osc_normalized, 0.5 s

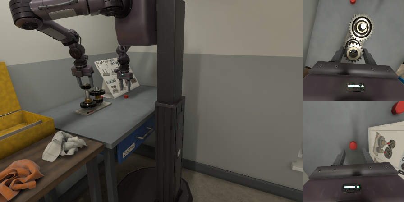R 334 -225 872, 0 1 -100, 100 0 0, 52. L 392 89 962, 8 -24 -97, -95 -31 0, 60. Base. Camera -457 893 1237, 43 -84 -32, -89 -45 -1

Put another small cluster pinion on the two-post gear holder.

[0.000, 0.000, 0.000, 0.000, 0.000, 0.000, 0.06, 0.003, 0.001, -0.032, -0.012, 0.002, -0.009, 0.08, 0.000, 0.000, 0.000]
